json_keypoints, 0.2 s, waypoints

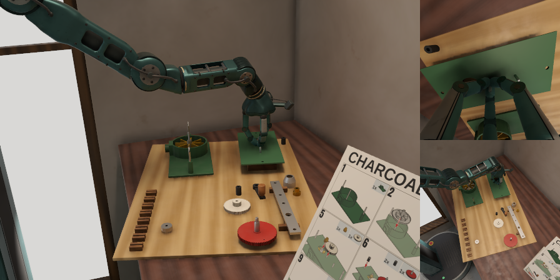R 668 68 61, 0 0 -100, -87 -50 0, 0, tips 0 -8 152, 7 4 152, -7 4 152. Base. Camera 241 -1107 562, 21 91 -37, 97 -25 -5
{"arm": {"points": [667.5, 68.3, 180.8, 676.2, 73.1, 60.8, 658.9, 63.1, 60.8], "thumb": [0.0, -7.8, 151.6], "index": [6.7, 3.9, 151.8], "middle": [-7.0, 4.0, 151.9]}, "base": [0.0, 0.0, 0.000]}

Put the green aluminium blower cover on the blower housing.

{"arm": {"points": [667.6, 68.5, 181.4, 684.1, 77.8, 61.4, 651.0, 58.7, 61.5], "thumb": [0.0, 11.4, 139.1], "index": [-17.9, -9.9, 132.2], "middle": [18.2, -10.5, 132.3]}}
